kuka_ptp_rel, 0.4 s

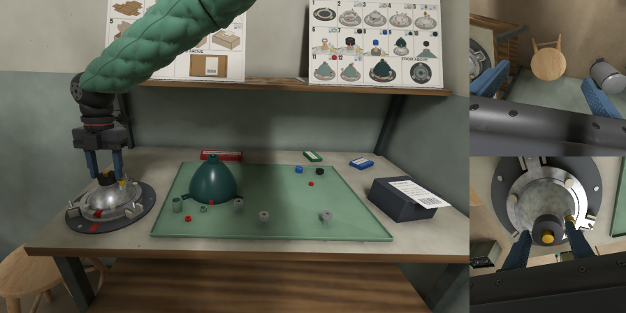R joints 79 10 -116 78 93 -62 -111, 742 108 98, -14 1 -99, 0 -100 -1, 53. L joints 19 70 -30 124 69 -93 42, 572 438 296, 0 0 -100, 0 100 0, 110. Torso joints 930. Base. Camera 256 -224 401, 90 -1 -44, 1 -100 3

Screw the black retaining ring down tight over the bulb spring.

R: PTP_REL {A1 1.16, A2 0.29, A3 -1.80, A4 3.70, A5 -7.79, A6 3.06, A7 -9.57}
R: GRIP(6.5)
L: PTP_REL {A1 0.14, A2 -0.12, A3 -0.04, A4 -0.04, A5 -0.01, A6 -0.17, A7 0.01}
